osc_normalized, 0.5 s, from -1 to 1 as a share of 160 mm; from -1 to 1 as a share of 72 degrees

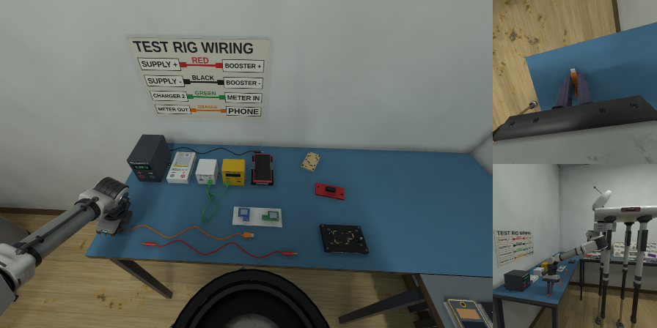R 532 449 17, 0 38 -93, 100 -1 0, 11. Base. Camera 249 4 661, 67 3 -74, 5 -100 0

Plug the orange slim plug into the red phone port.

[0.014, -0.043, 0.212, -0.003, 0.000, -0.014, 1.00, 0.000, 0.000, 0.000]
